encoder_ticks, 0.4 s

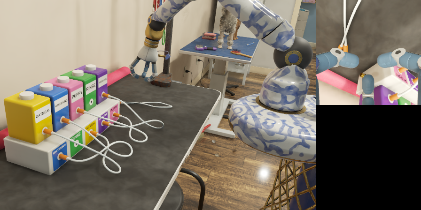R joints 22 49 -28 85 39 47 -144, 523 -342 152, 20 0 -98, 19 98 4, 30, tips 0 -23 133, 20 11 133, -20 11 133. Torso joints 584. Base. Camera 529 910 582, -6 -91 -40, -100 4 7
2293,2608,1733,3013,2494,2582,405,30,0,-23,133,20,11,133,-20,11,133,584,0,0,2048

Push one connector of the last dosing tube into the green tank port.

2389,2765,1751,2772,2463,2680,410,30,0,-23,133,20,11,133,-20,11,133,584,0,0,2048
